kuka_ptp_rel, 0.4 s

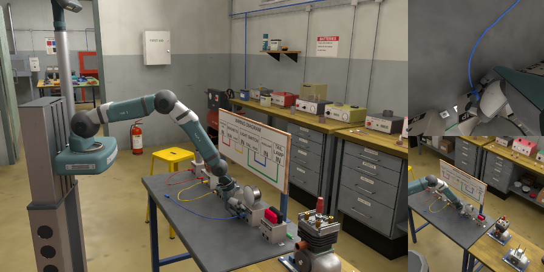R joints 4 68 80 8 -139, 715 -74 813, 72 -44 -54, -28 54 -80, 5, tips 21 32 107, 18 60 108, 7 45 63. Torso joints 728. Base. Camera 478 -1338 1521, 5 96 -27, 100 -5 0

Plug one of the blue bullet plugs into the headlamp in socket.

PTP_REL {A1 -2.05, A2 -11.53, A3 16.68, A4 -6.73, A5 15.46}
GRIP(14.7)
SET_thumb({thumb_x -2.6, thumb_y -2.2, thumb_z -0.8})
SET_index({index_x -0.7, index_y 6.1, index_z 0.8})
SET_middle({middle_x 0.0, middle_y -1.2, middle_z 9.1})
